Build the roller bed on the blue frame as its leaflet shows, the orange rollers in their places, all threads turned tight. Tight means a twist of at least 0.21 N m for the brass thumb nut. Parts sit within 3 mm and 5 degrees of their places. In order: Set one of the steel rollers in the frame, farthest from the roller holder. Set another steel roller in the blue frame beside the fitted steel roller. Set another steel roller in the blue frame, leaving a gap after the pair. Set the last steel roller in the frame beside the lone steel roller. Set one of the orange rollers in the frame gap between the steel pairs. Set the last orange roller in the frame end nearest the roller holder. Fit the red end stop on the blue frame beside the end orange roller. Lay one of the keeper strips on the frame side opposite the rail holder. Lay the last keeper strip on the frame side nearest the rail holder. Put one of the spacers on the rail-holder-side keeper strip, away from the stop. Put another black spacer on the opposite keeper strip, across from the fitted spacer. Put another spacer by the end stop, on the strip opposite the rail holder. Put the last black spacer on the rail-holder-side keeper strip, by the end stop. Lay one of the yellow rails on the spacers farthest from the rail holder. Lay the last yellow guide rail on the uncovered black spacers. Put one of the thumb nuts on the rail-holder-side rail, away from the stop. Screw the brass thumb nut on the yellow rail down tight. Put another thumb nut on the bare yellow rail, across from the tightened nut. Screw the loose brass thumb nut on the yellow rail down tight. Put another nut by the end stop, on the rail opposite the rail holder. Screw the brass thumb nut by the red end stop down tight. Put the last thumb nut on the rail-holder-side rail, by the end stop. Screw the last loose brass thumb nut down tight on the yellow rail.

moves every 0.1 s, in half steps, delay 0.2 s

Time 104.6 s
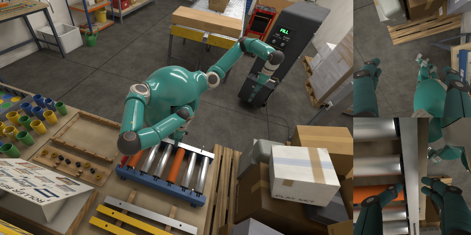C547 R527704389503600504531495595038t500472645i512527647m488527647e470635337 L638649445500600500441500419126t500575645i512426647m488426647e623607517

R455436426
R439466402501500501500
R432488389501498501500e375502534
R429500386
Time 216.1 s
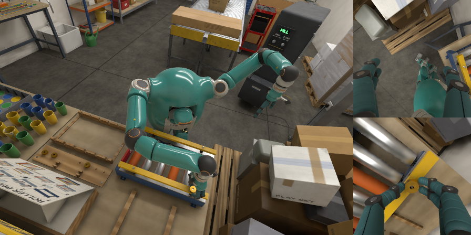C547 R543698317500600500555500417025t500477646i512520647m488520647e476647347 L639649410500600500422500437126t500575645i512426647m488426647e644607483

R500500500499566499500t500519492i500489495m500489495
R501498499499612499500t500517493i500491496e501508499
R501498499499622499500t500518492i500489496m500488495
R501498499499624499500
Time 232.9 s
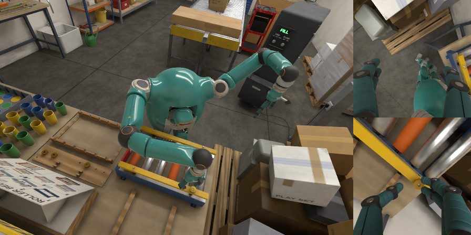C547 R531688320500600500586500550036t500473645i512526647m488526646e460643347 L639650410500600500422500437126t500575645i512426647m488426647e643607483

R370502536500464500500
R373502536501464499500
R373502536503462500500
R372500534501462501500
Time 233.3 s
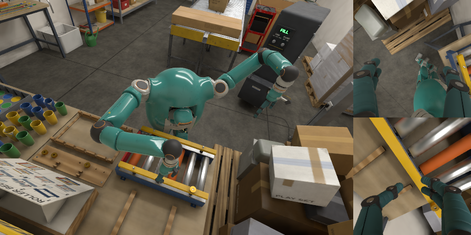C547 R504687327501600499570500571036t500473645i512526647m488526646e432644355 L639649410500600500422500437126t500575645i512426647m488426647e643607483

R372500534501464501500
R373500536501464501500
R373502536501464501500
R372502534500464500500
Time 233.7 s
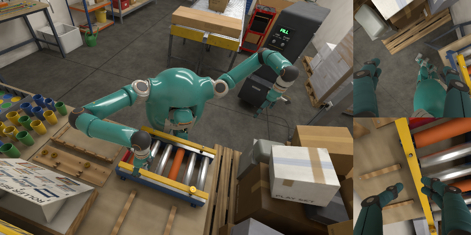C547 R476687335501600500548500588036t500473645i512526647m488526646e409641372 L639649410500600500422500437126t500575645i512426647m488426647e643607483

R372500534501462499500
R372500534501462499500
R373500536500462500500
R372500537499464501500
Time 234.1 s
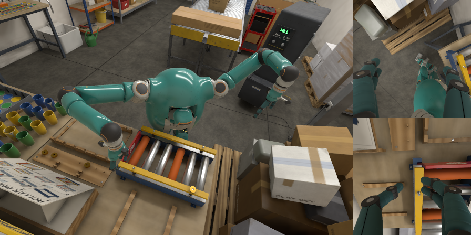C547 R449687342501600500522500598036t500473645i512526647m488526646e395630398 L639649410500600500422500437126t500575645i512426647m488426647e643607483

R373502536499462501500
R377510534500456500500e507456579
R389524529500454500500e507476556
R411548523500466500500e503488531
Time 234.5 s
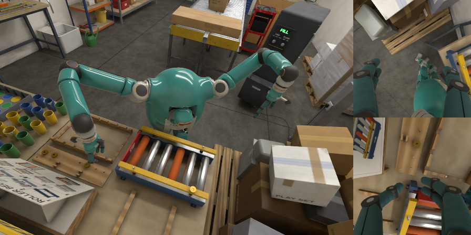C547 R422688350500600500494500600036t500473645i512526647m488526646e395616420 L639649410500600500422500437126t500575645i512426647m488426647e644607483

R438572518501482501500e500500506
R466586509499490501500
R487594504499492501500
R496578501499494501500
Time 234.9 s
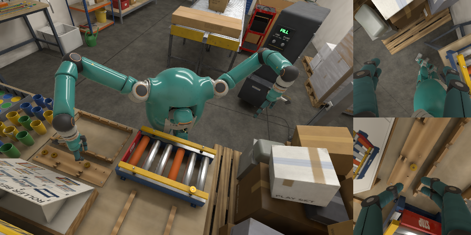C547 R404699354500600500474500597036t500473645i512526647m488526646e395616422 L639649410500600500422500437126t500575645i512426647m488426647e644607483

R500556500500496500500
R503530500500498500500
hold
R500500500
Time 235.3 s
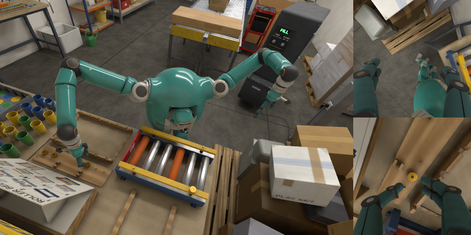C547 R404714354501600500470500595036t500473645i512526647m488526646e394619418 L639649410500600500422500437126t500575645i512426647m488426647e644607483

hold
hold
hold
R500516500
R499534499501500501500
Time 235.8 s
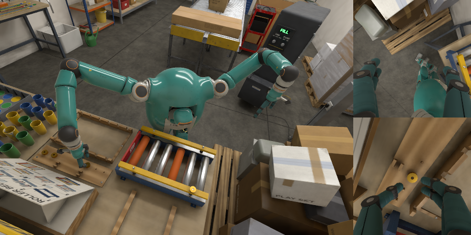C547 R404715354500600500470500595036t500473645i512526647m488526646e394619418 L639649410500600500422500437126t500575645i512426647m488426647e644607483

R499544499
R499544499t500503500i500495500m500497500
R499536501t500511500i500489500m500489500
R500526500t500502500i500498499m500498500
